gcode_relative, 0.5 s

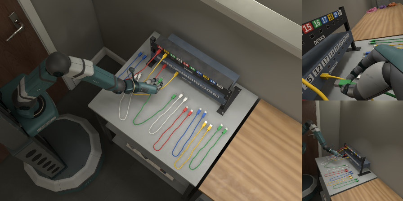R 630 -317 925, 83 14 -54, 16 -99 -1, 3, tips 16 34 124, 16 59 126, 7 45 63. Base. Camera 110 -866 2480, 25 29 -92, 75 -67 -1

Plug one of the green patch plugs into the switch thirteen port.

G91 G1 X41.2 Y73.0 Z-22.7 A0.7 B-0.1 C7.1 S0.0
M100 (thumb) -0.5 -1.1 1.0
M100 (index) 0.5 1.5 0.0
